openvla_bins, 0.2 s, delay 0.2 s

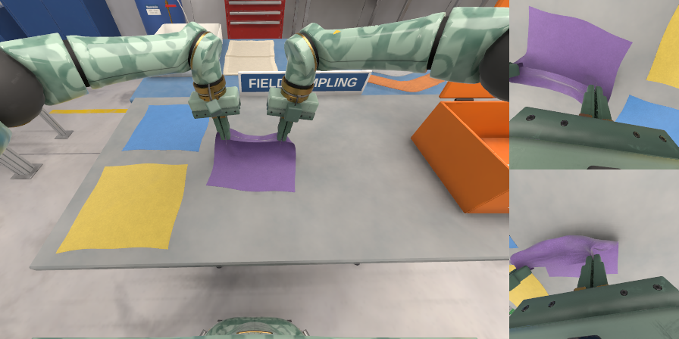R 74 -93 544, -13 64 76, 99 10 8, 2. L -80 -96 545, 13 64 76, -99 7 11, 2. Base. Head 0 52. Camera 470, 0 -62 -78

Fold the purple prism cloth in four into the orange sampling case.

127 140 126 130 128 128 0 127 140 127 130 128 128 12 128 128 128 128 128
